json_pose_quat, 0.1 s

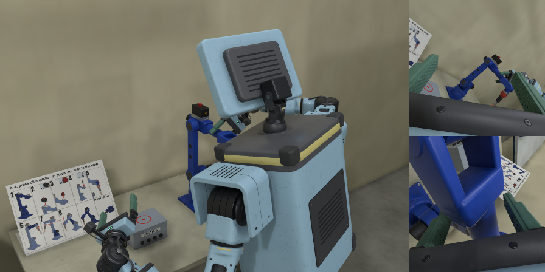R 493 -348 406, 43 65 -63, 19 62 76, 76. L 406 301 417, 66 -72 19, -68 -47 56, 110. Base. Camera -490 1024 1133, 56 -73 -39, -80 -61 -1
{"right": {"position": [0.493, -0.348, 0.406], "rotation": [0.161, 0.179, 0.884, 0.400], "gripper": 0.076}, "left": {"position": [0.406, 0.301, 0.417], "rotation": [0.509, 0.632, -0.068, 0.580], "gripper": 0.110}, "base": [0.000, 0.000, 0.000]}

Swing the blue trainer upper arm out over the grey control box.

{"right": {"position": [0.495, -0.344, 0.402], "rotation": [0.162, 0.182, 0.884, 0.399], "gripper": 0.038}, "left": {"rotation": [0.509, 0.633, -0.069, 0.579]}}
